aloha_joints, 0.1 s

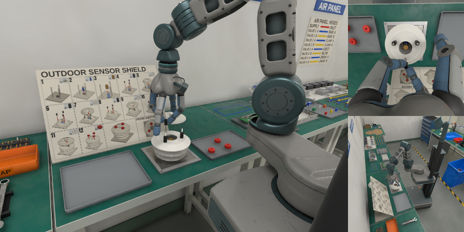R joints 8 -49 6 120 0 54 -14, 464 185 124, 0 0 -100, 58 81 0, 6, tips 0 -12 156, 97 0 155, 0 13 156, -97 0 156. Torso joints 538. Base. Camera -136 396 411, 85 -34 -40, -35 -94 5
[0.138, -0.855, 0.111, 2.095, 0.004, 0.936, -0.237, 0.04, 0.000, -0.012, 0.156, 0.097, 0.000, 0.155, 0.000, 0.013, 0.156, -0.097, 0.000, 0.156, 0.538, 0.000, 0.000, 0.000]

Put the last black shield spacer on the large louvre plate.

[0.139, -0.856, 0.117, 2.102, 0.004, 0.922, -0.237, 0.00, 0.000, -0.004, 0.152, 0.098, 0.000, 0.155, 0.000, -0.001, 0.149, -0.097, 0.000, 0.156, 0.538, 0.000, 0.000, 0.000]
